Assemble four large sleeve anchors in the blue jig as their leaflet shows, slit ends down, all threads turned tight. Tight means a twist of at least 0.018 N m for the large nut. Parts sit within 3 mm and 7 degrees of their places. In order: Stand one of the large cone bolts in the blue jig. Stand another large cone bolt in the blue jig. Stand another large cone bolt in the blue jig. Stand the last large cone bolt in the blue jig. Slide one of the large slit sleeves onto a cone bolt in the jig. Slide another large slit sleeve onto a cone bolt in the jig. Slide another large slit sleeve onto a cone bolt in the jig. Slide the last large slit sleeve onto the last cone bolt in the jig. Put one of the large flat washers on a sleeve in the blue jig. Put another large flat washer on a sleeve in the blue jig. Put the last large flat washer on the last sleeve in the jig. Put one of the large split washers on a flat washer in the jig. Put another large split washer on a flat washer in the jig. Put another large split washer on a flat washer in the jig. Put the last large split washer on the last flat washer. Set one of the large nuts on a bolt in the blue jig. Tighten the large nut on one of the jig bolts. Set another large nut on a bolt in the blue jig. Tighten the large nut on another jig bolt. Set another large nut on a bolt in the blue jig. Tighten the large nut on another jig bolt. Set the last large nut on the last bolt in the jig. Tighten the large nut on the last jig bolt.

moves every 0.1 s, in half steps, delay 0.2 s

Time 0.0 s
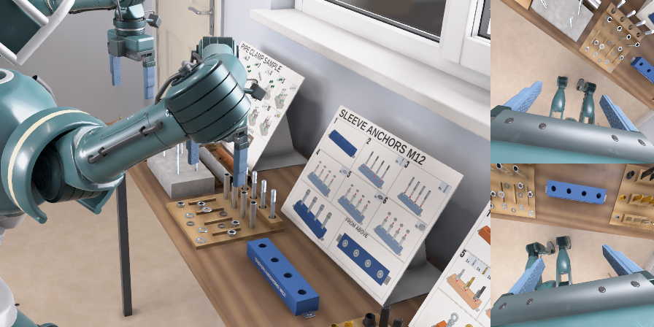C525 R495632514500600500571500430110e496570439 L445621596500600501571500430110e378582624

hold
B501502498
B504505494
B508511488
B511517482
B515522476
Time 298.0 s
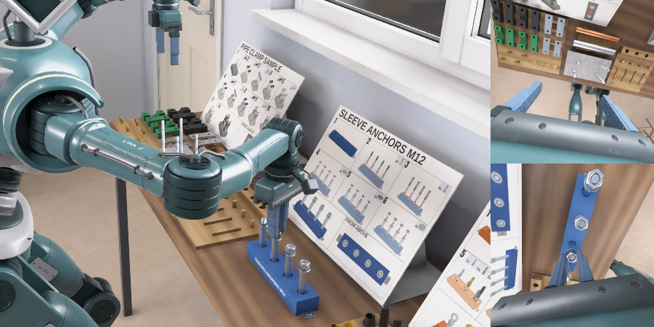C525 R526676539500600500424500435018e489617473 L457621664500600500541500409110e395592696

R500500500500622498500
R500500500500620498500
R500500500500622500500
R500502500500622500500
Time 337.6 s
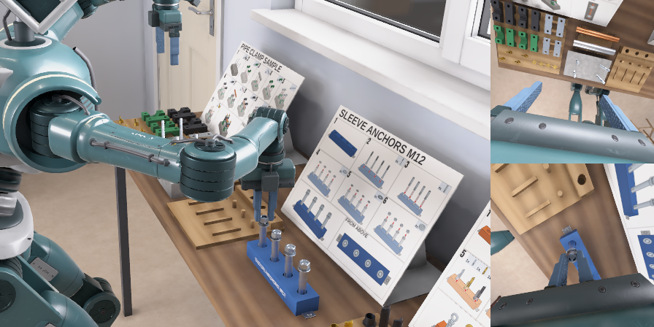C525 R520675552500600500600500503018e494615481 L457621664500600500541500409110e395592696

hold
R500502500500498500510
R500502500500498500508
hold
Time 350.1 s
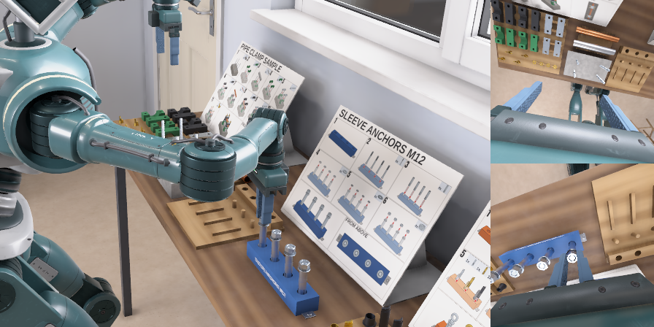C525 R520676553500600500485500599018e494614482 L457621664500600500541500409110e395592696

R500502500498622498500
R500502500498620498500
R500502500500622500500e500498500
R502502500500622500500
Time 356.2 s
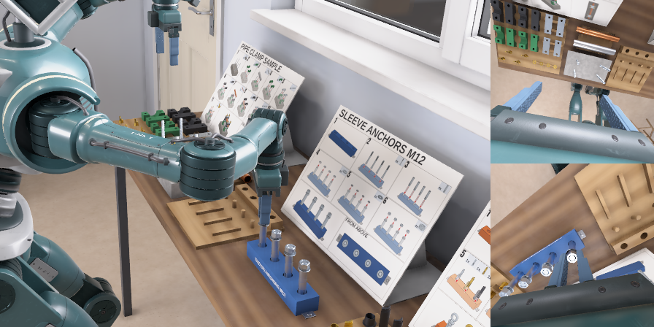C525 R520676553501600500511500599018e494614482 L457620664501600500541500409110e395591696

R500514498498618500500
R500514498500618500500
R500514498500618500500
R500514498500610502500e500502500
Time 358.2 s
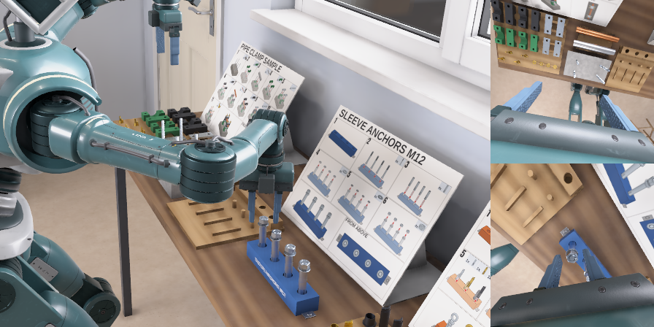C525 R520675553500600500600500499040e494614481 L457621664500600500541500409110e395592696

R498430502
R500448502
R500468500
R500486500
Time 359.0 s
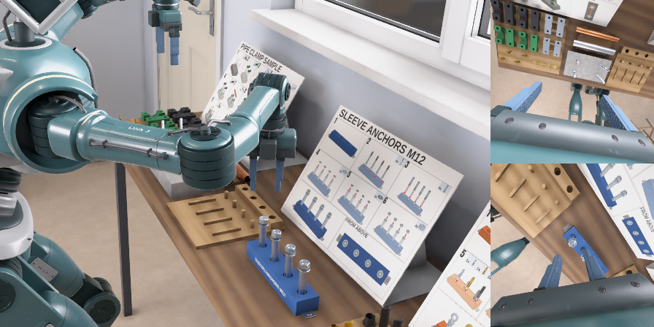C525 R520658553500600500600500499040e494609482 L457621664500600500541500409110e395592696

hold
hold
hold
hold
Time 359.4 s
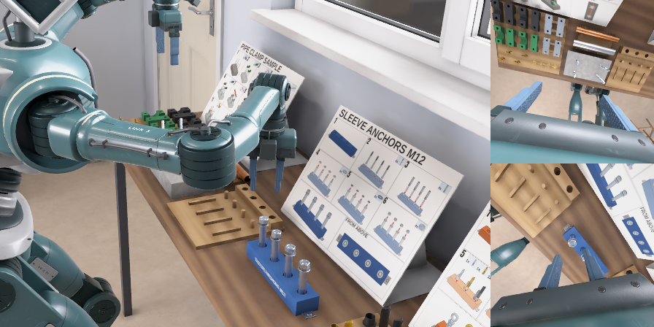C525 R520658553500600500600500499040e494609482 L457621664500600500541500409110e395592696

hold
hold
hold
hold
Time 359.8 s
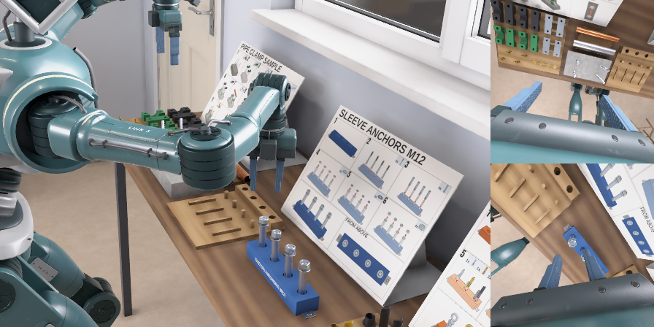C525 R520658553500600500600500499040e494609482 L457621664500600500541500409110e395592696

done
